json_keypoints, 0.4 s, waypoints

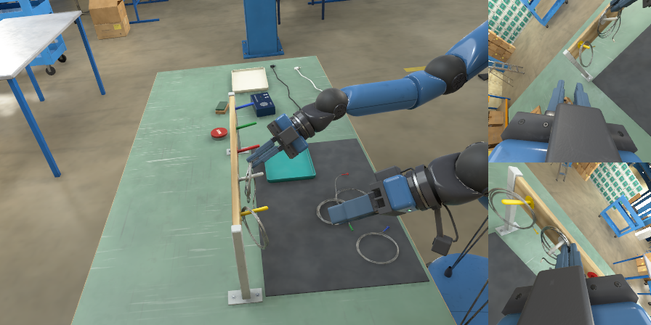R 844 143 1083, 82 40 -41, 56 -43 71, 5. L 675 378 1139, 86 -11 -50, -45 -61 -65, 22. Camera 755 860 1614, 12 -80 -59, -99 -8 -9
{"right": {"points": [745.1, 95.1, 1132.1, 836.6, 148.2, 1074.1, 850.7, 137.3, 1091.9]}, "left": {"points": [572.0, 391.1, 1199.1, 665.6, 365.2, 1125.5, 684.7, 391.0, 1152.8]}}

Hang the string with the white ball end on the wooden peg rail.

{"right": {"points": [755.1, 88.1, 1105.5, 848.1, 140.0, 1049.5, 859.3, 131.4, 1063.6]}, "left": {"points": [571.3, 390.8, 1199.5, 664.9, 364.8, 1126.0, 684.0, 390.6, 1153.3]}}
